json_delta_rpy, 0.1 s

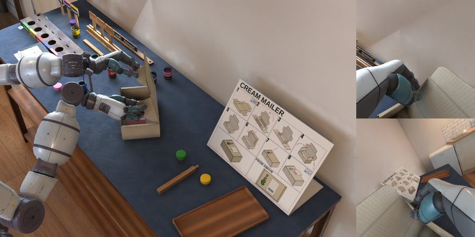R 724 11 164, 86 23 -46, 26 -97 0, 3, tips 24 48 153, 30 73 156, 6 69 155. L 767 207 167, 70 -58 -41, -65 -76 -4, 4, tips 25 -46 154, 31 -73 156, 6 -67 154. Base. Camera 453 -1179 1324, 24 66 -71, 94 -34 0

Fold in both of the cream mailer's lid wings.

{"right": {"position": {"x": -6.0, "y": 1.3, "z": -6.8}, "rotation": {"roll": 0.0, "pitch": 0.0, "yaw": -0.1}, "grip": 0.00}, "left": {"position": {"x": -5.2, "y": 2.1, "z": -7.0}, "rotation": {"roll": -0.6, "pitch": -2.4, "yaw": 0.0}, "grip": 0.00}}
